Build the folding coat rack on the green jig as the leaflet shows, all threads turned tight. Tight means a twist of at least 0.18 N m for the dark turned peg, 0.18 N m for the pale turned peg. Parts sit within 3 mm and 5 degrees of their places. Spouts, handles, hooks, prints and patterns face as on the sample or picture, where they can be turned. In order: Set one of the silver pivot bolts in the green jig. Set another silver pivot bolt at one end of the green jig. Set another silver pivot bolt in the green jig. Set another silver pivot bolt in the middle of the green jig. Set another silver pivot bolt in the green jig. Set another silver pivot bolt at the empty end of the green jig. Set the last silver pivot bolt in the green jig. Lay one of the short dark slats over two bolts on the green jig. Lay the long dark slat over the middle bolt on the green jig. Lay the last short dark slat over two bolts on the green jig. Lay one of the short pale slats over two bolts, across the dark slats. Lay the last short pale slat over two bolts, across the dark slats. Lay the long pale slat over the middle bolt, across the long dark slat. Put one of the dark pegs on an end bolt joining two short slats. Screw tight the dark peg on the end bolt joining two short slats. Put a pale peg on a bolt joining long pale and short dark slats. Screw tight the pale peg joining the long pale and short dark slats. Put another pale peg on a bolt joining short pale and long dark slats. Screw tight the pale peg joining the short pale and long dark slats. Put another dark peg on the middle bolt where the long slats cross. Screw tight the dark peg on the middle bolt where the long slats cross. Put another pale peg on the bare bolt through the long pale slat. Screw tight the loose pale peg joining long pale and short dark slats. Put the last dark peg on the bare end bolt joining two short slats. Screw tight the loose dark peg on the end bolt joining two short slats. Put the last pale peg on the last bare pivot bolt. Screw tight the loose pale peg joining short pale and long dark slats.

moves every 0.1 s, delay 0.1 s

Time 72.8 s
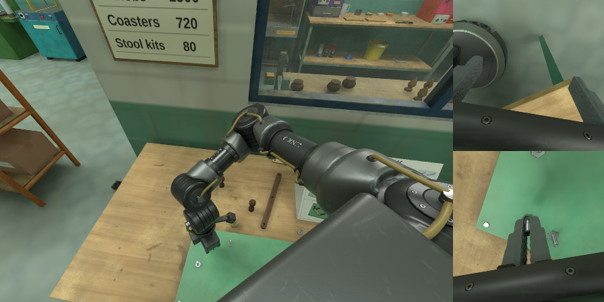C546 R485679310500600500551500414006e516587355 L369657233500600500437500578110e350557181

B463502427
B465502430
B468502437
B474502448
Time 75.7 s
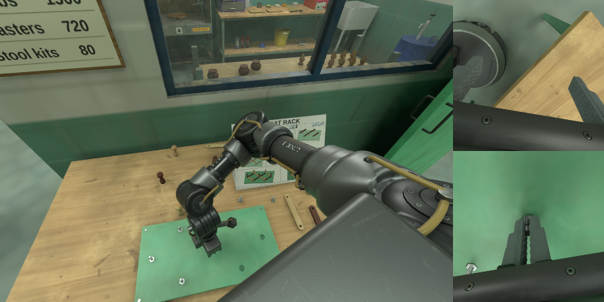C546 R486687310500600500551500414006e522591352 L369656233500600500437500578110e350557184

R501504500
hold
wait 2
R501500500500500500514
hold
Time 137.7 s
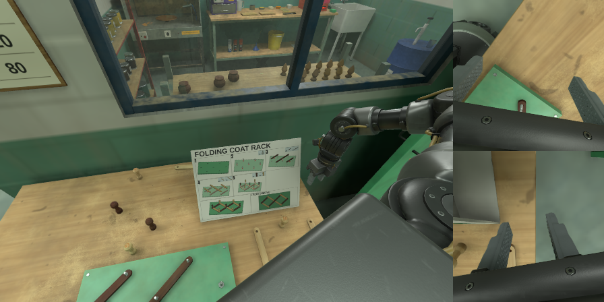C546 R593669370500600499590500544044e625561333 L369657233500600500437500578110e350558184

R500500557500461500500
R492499558501464500500
R482500554501471500500e455511532
R470500546501482499500
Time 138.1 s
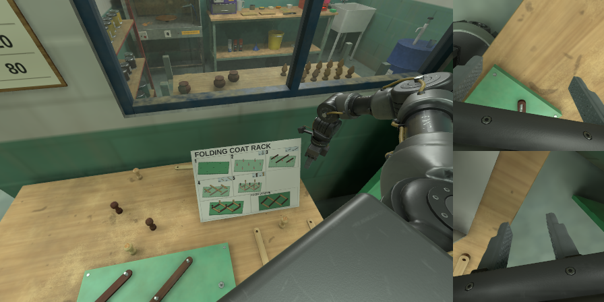C546 R592669396500600499553501585044e606563349 L369657233500600500437500578110e350558184

R458501536501491499500
R449500525500488500500
R445500517500480500500
R442500511501473500500
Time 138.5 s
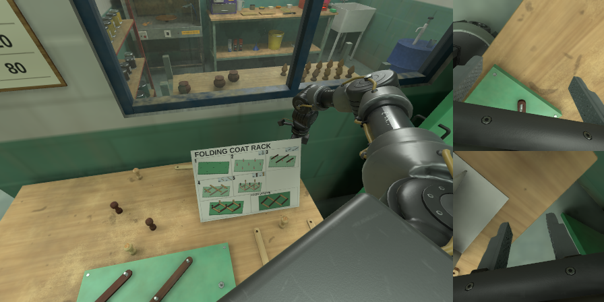C546 R572670408500600499535501594044e587566358 L369657233500600500437500578110e350558184

R443500506501470500500
R442500501500471500500
R442500497500474500500
R444503490500478500500e470502504
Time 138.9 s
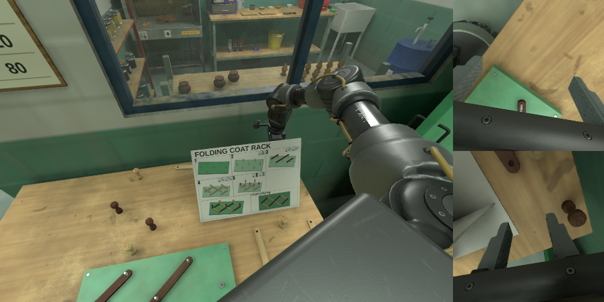C546 R551670409500600499499501600044e575566362 L369657233500600500437500578110e350558184

R447507485500481500500e473507503
R459519484500484500500e475513501
R472528488500486500500
R485528493500489501500
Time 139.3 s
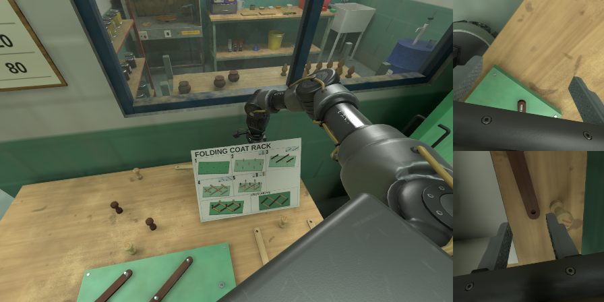C546 R532675404501600500473500596044e563568364 L369657233500600500437500578110e350558184

R494521498500493501500
R499511500
R501503500500499500500
hold
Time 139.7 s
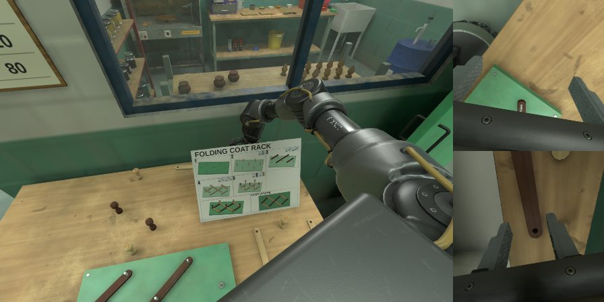C546 R529682403500600499465501594044e557574363 L369657233500600500437500578110e350558184

hold
R500500500
R498502500500501500500
R494505500500504500500
R492510500501505500500
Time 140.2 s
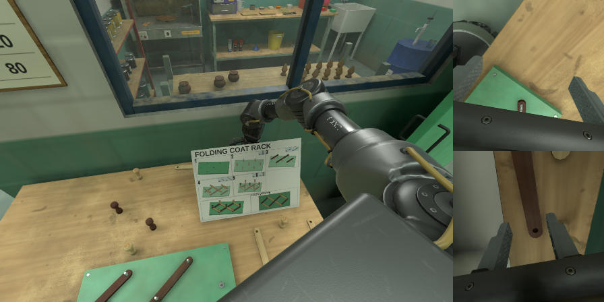C546 R529683403500600499466501594044e556575363 L369657233500600500437500578110e350558184

R492516500501504500500
R496520501
R498521500
R500518500
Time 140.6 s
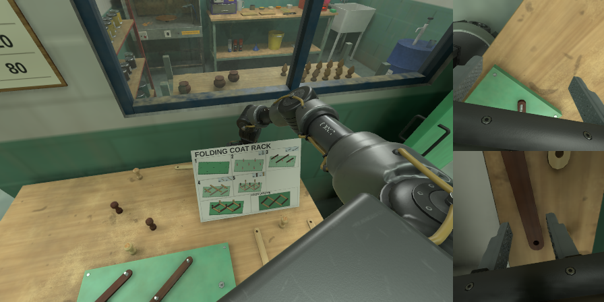C546 R526688403500600500470500595044e552580362 L369657233500600500437500578110e350558184

R500513500
R501508500
hold
hold
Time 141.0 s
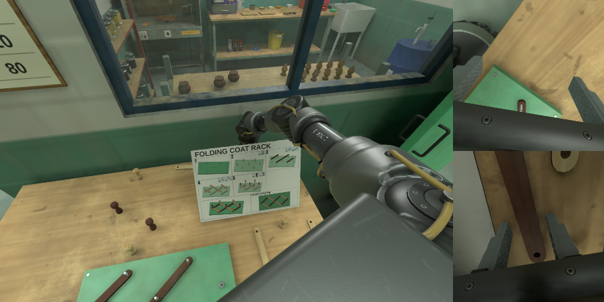C546 R526694403500600500470500595044e549585360 L369657233500600500437500578110e350558184

R500500500
R500500500500500500460
R500500500500500500460
R500500500500500500460
R500500500500500500460
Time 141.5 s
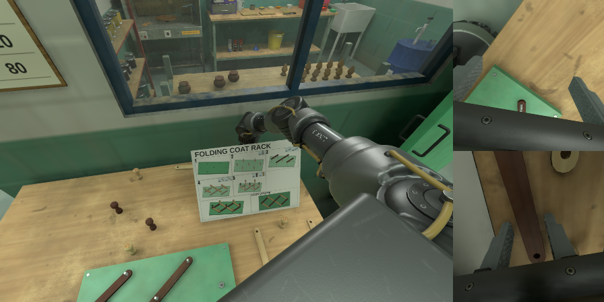C546 R526694403500600500470500595026e549585360 L369657233500600500437500578110e350558184

hold
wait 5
R500492500500502500500
R501483500500504500500
R505470501500508500500
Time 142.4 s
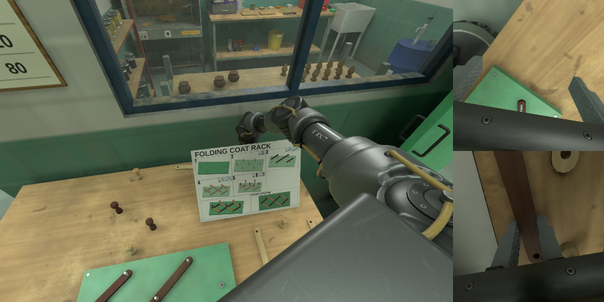C546 R526692403500600500472500596023e551582361 L369657233500600500437500578110e350558184

R512461502500511500500
R524458504500514500500
R536463506499516500500
R547474508499517500500
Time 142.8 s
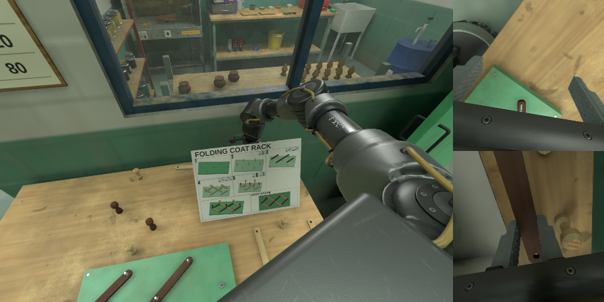C546 R533677405501600501488499599023e565571363 L369657233500600500437500578110e350558184

R552485509499517500500
R556494509500517500500
R557498508500518500500
R557500506500519500500
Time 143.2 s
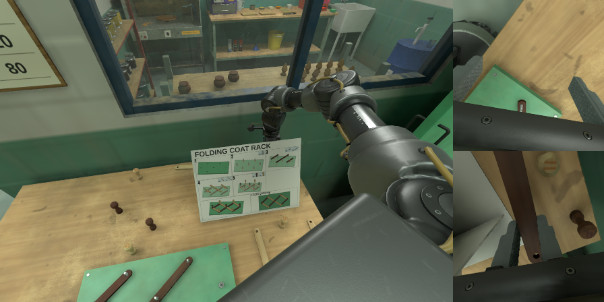C546 R555672408500600500513500599023e579568361 L369657233500600500437500578110e350558184

R557500502500521500500
R555500493500521500500
R553500483500520500500
R549499472500513500500
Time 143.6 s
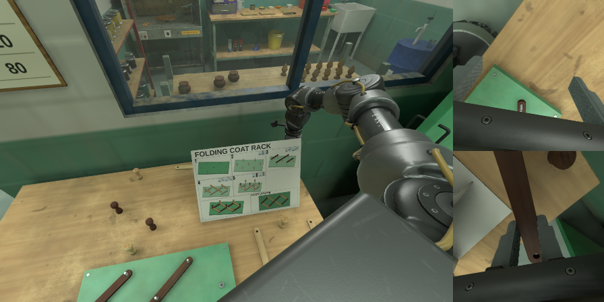C546 R575672408500600500538500593023e588569357 L369657233500600500437500578110e350558184

R542499464500506500500
R531499457500507500500
R519499455500514500500
R510500457500526500500
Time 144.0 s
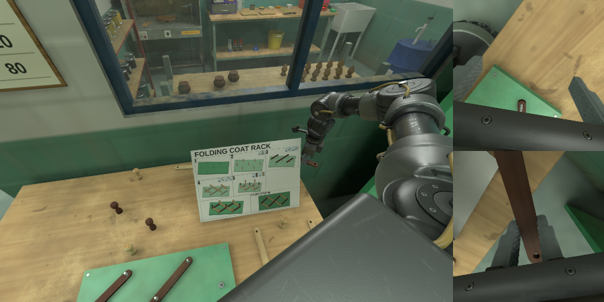C546 R592671394500600500551500586023e608566347 L369657233500600500437500578110e350558184

R503500460500535500500
R498500462499539500500
R494500463499540500500
R492500463500541500500
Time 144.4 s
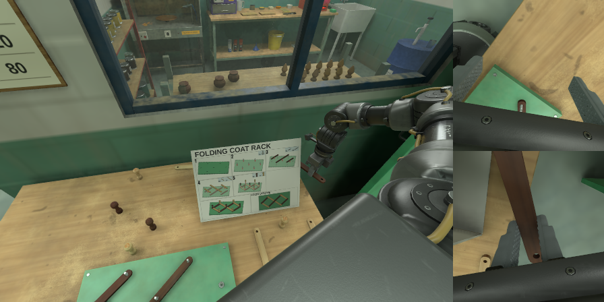C546 R594671375500600500587500550023e622564336 L369657233500600500437500578110e350558184

R489500462500541500500
R484500461500541501500
R478500460500541501500
R471500462500541500500
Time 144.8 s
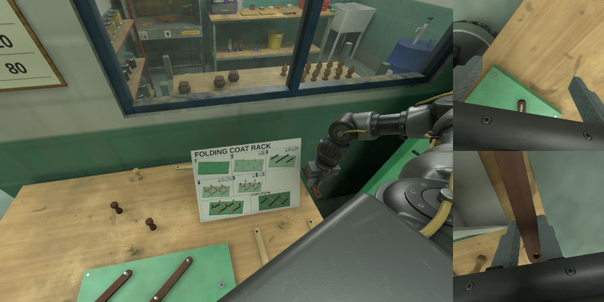C546 R589671360500600500600500494023e626563331 L369657233500600500437500578110e350558184

R465500464499541500500e491503511
R462500466499540500500
R461499468500536500500
R458500466499522500500
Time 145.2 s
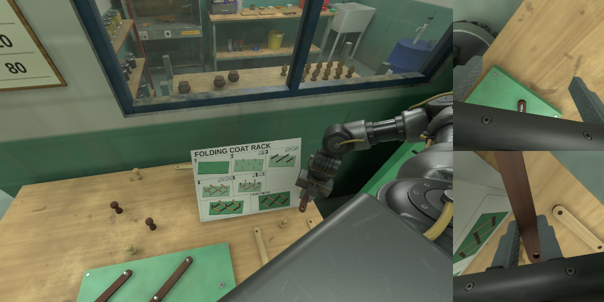C546 R576671347500600500585500447023e623564335 L369657233500600500438500578110e350558184

R455500466500509500500
R453500466500502500500
R453500467
R453500467e438520533
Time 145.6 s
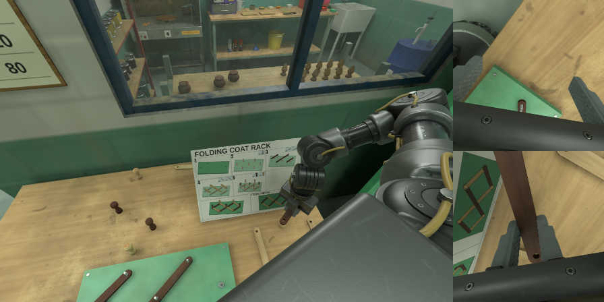C546 R556671331500600500572500431023e604573349 L369657233500600500437500578110e350558184

R453500467e428520531
R452500467e417520527
R452500466499500500500e410519519
R453500466e401510512
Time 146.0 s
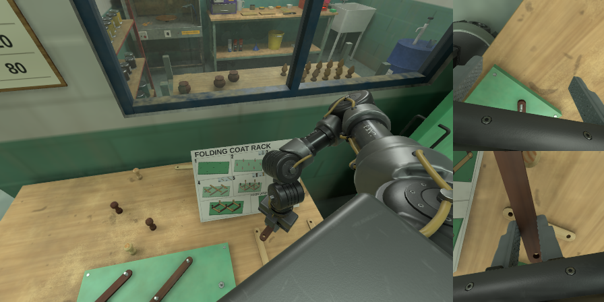C546 R539671320500600500573500431023e581580358 L369657233500600500437500578110e350558184

R453499466e397504503
R453499466e395496493
R454500465e403497482
R455500463e412499474
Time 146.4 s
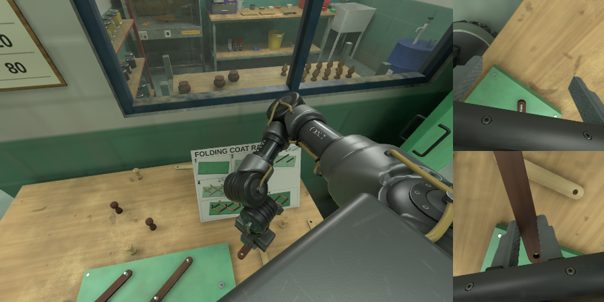C546 R520671306500600500573500431023e540582360 L369657233500600500437500578110e350558184

R457500461e417495466
R460499459500498500500e423493461
R463499457500497500500e434498457
R466501454500496500500e445505455
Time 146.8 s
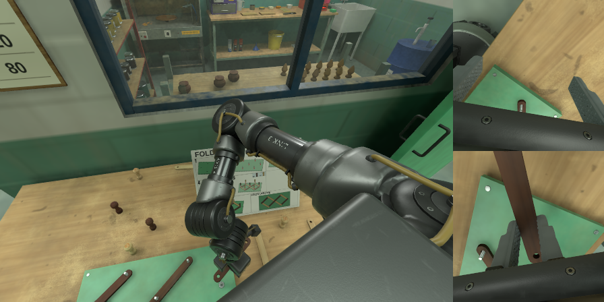C546 R502671291501600500573500432023e505580347 L369657233500600500437500578110e350558184

R468504453499497501500e455508455
R472508457499497501500
R478513465500497500500
R486516478
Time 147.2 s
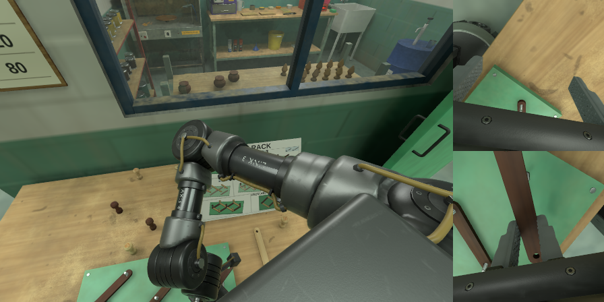C546 R487674271500600500577499436023e483585326 L369657233500600500437500578110e350558184

R494515489500499501500
R499509497
R500503500
hold
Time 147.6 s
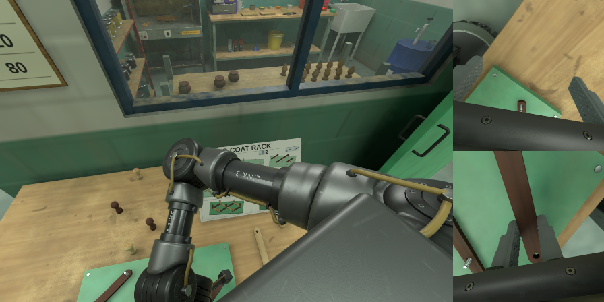C546 R485679266500600500578500437023e483588323 L369657233500600500437500578110e350558184

hold
R500504500500500499500
R500509501
R501510501
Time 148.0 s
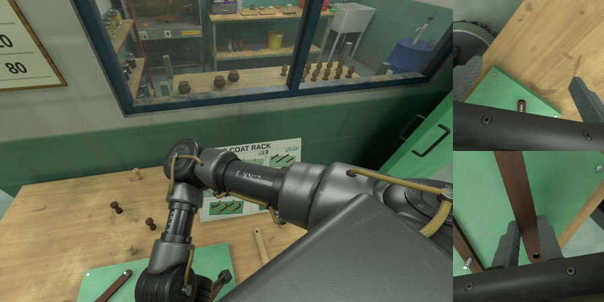C546 R485679266500600500578500437023e483589323 L369657233500600500437500578110e350558184

R501507500
R500506500
R500505500
R500503500
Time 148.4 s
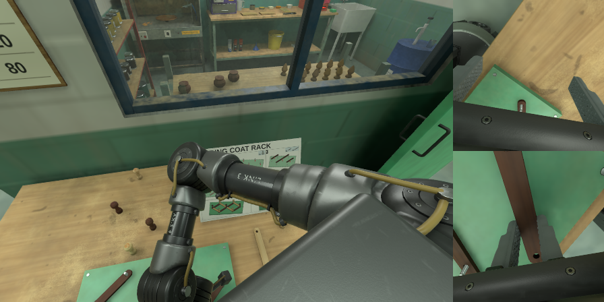C546 R484683266501600500577499437023e484592323 L369657233500600500437500578110e350558184

hold
hold
hold
R500504500
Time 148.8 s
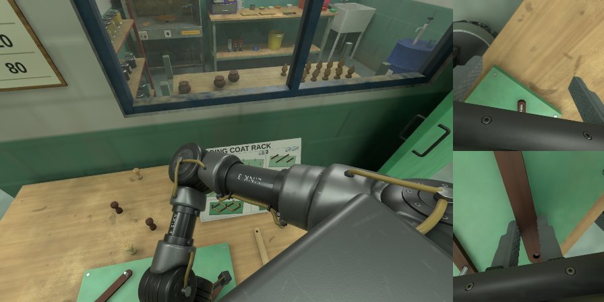C546 R485684266501600500578499437023e485592323 L369657233500600500437500578110e350558184

R500509500
R501512500
R501512500
R500510500
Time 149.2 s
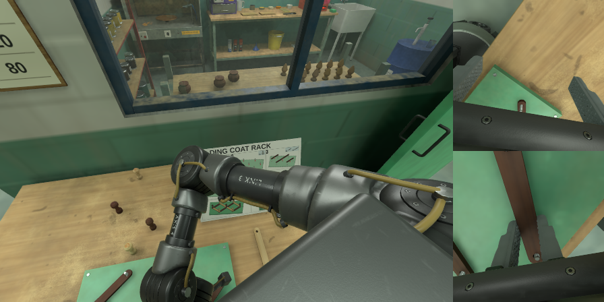C546 R485687266501600500578499437023e486595323 L369657233500600500437500578110e350558184

R500507500e506509500
Re505507501
hold
hold
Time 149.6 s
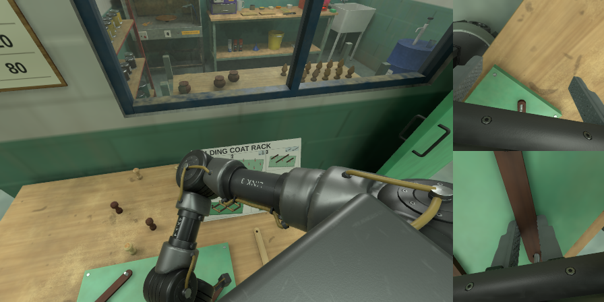C546 R485690266501600500578499437023e488598323 L369657233500600500437500578110e350558184

hold
R500500500500500500513
hold
hold
hold
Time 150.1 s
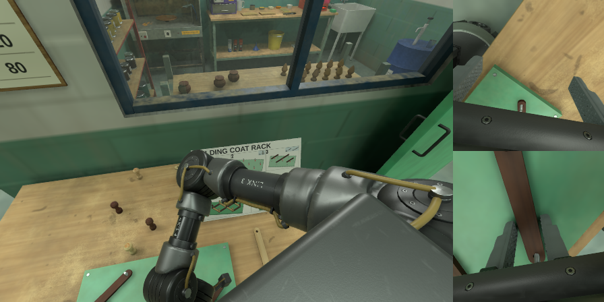C546 R485689266501600500578500437036e488598323 L369657233500600500437500578110e350558184

R501496500500500500508
R501489500500499500500
R508481504500497500500
R520475509500493500500
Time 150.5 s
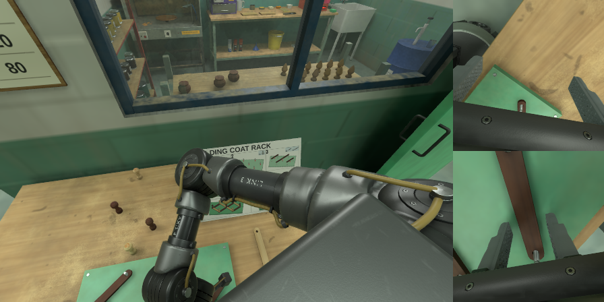C546 R485687266500600500578499438044e487597323 L369657233500600500437500578110e350558184

R534477516500491500500
R545484522500489500500
R551491524500489500500
R554496525500488500500e520498521
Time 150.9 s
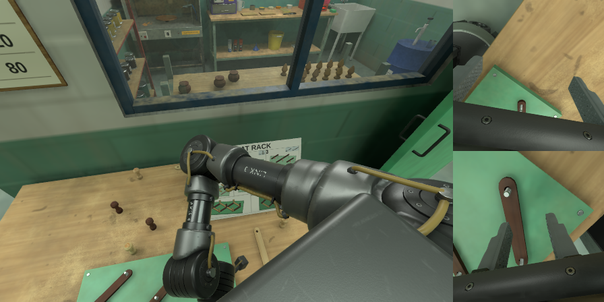C546 R500678273500600500586500449044e490592329 L369657233500600500437500578110e351558184

R554499525500488500500e521497520
R553499525501489499500e530504525
R553499524500489499500e548510529
R554500524500489499500e567513535
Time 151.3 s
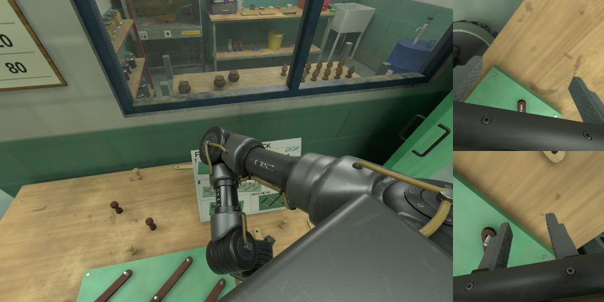C546 R524677285500600500594500465044e506593342 L369657233500600500437500578110e351558184

R551501523500489500500e577506537
R543501520500491500500e577495533
R535500517500492500500e585490528
R533499516500492500500e608491518
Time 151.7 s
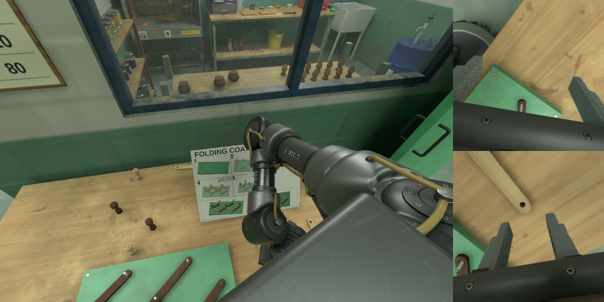C546 R540678292500600500597499477044e529594353 L369657233500600500437500578110e350558183

R533500515500492500500
R536500516500492500500
R539500518500492500500
R542500519500491501500
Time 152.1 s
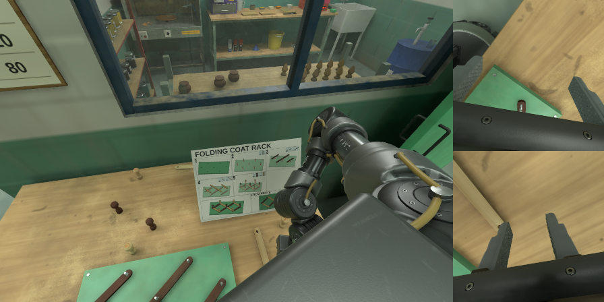C546 R555678298501600500599499487044e576590355 L369657233500600500437500578110e350558184

R544500520500490501500
R548500523501489500500
R549500524501489500500
R548502523500489501500
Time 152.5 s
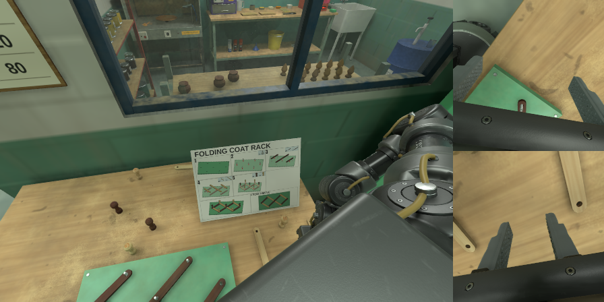C546 R573678307501600500600499501044e618577337 L369657233500600500437500578110e350558184

R543505520500490501500
R531507515500492500500
R517508509500495500500
R507505504500497500500
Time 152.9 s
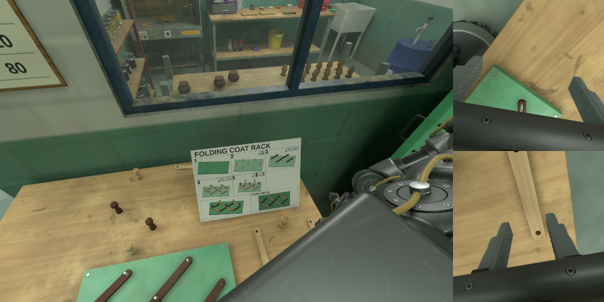C546 R589681315500600500599500514044e632564324 L369657233500600500437500578110e350558184

hold
hold
R500500499
hold
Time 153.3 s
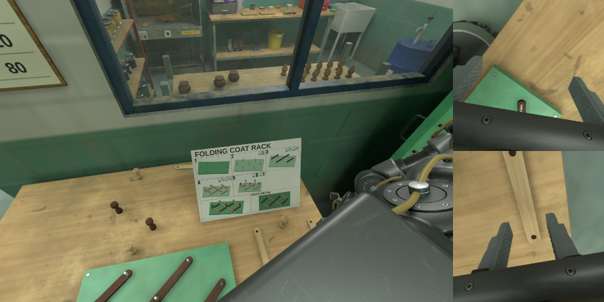C546 R590681315500600500599500515044e633564323 L369657233500600500437500578110e350558184

R499504498
R498511497500501500500
R498520497
R500527498
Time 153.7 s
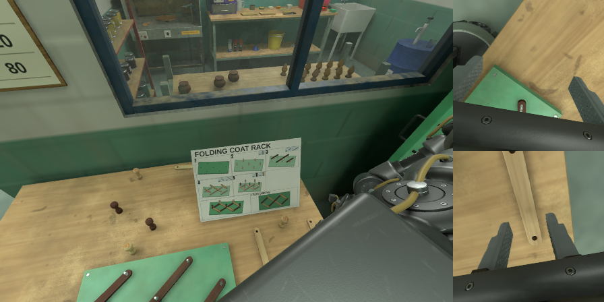C546 R589685314501600500599499514044e631567326 L369657233500600500437500578110e350558184

R500526499
R500520499
R500512499
hold
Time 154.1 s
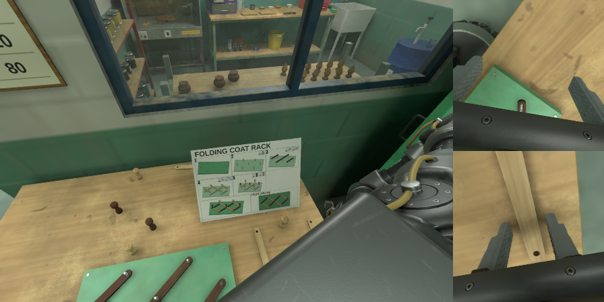C546 R589694313500600500599500514044e627573328 L369657233500600500437500578110e350558184

R500501500
hold
R500500501500500501460
R500500500500500501460
R500500500500500500460
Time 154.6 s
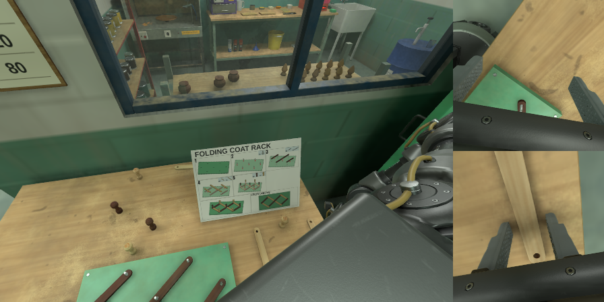C546 R590694314500600500599500514032e627573328 L369657233500600500437500578110e350558184

hold
hold
hold
hold
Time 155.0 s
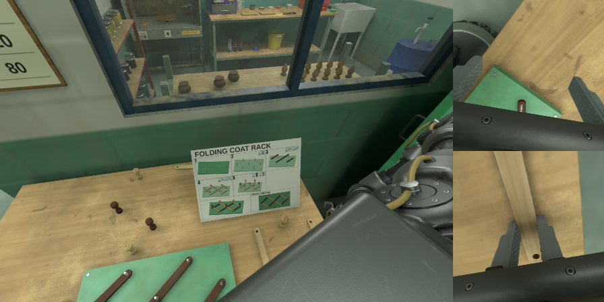C546 R589694313500600500599500514023e627574329 L369657233500600500437500578110e350558184

hold
R500492500500497500500
R500483500500493500500
R497470501500485500500
R492462503500478500500
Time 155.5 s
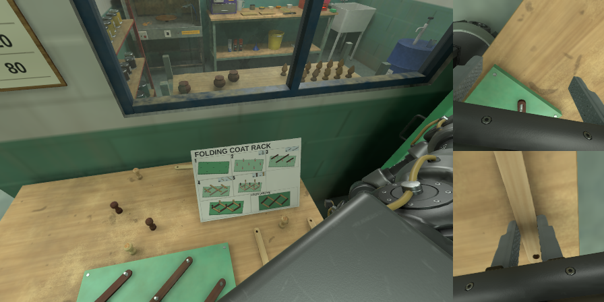C546 R589690313500600500598500521023e628571327 L369657233500600500437500578110e350558184

R482457507500472500500
R471460511500469500500
R460473516500467499500
R451486518500466499500
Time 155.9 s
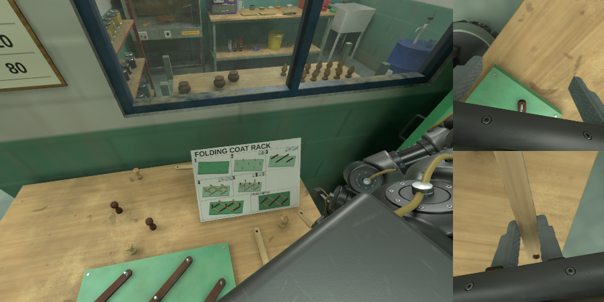C546 R578672318500600500578500562023e629566328 L369657233500600500437500578110e350558184

R445495514500467499500e449529548
R443499506500471500500e439528548
R443500497500482500500e430527546
R444500490e423525541
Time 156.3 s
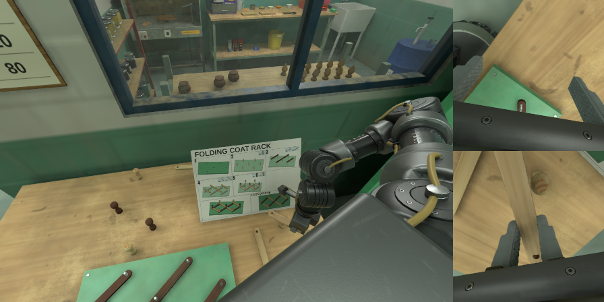C546 R559671321500600500550500587023e613574342 L369657233500600500437500578110e350557183

R445500485e414519537
R445500482e404512531
R446500480e399502525
R447500479e402501513
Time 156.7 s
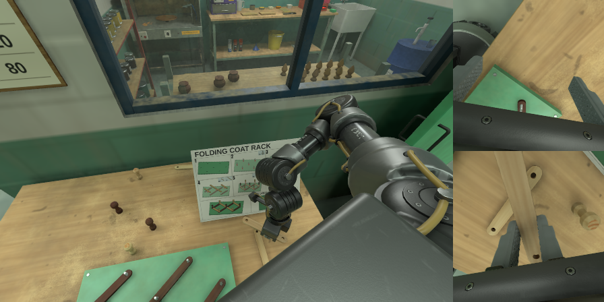C546 R536672315500600500548500588023e578582358 L369657233500600500437500578110e350558184

R448500477e406498503
R449500475e409496493
R450500474e417495486
R451500472
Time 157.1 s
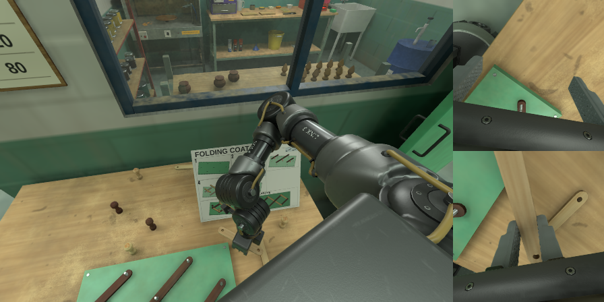C546 R515672306500600500548500588023e539582360 L369657233500600500437500578110e350558184

R452501469499501500500e432497474
R454503467e434493470
R460508471500501500500
R468513476
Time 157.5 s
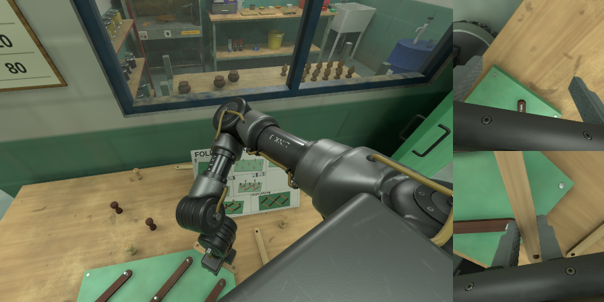C546 R493673292501600500549499587023e504580347 L369657233500600500437500578110e351558184

R480516484
R491515493
R498510499
hold
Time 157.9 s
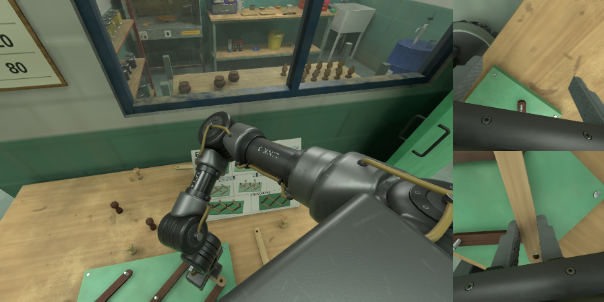C546 R487679288501600500549500587023e500585342 L369657233500600500437500578110e350558184

hold
hold
R500504499500501501500
R501508500
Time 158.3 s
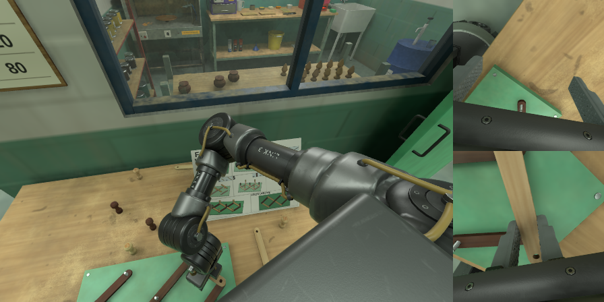C546 R488680288500600500550500587023e501586342 L369657233500600500437500578110e351558184

R501508500
R500506500
R500506500
R500505500
